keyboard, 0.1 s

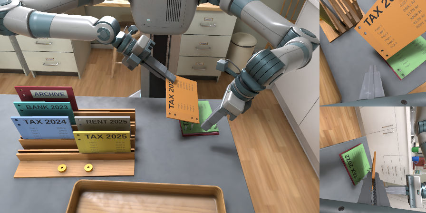R 62 505 639, 81 56 -18, 48 -80 -34, 5. L 174 566 486, -37 93 6, 40 10 91, 0. Base. Camera 1479, 3 71 71, 100 -5 0

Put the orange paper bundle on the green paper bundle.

R> d8 f11 w7 k2 l3 x5
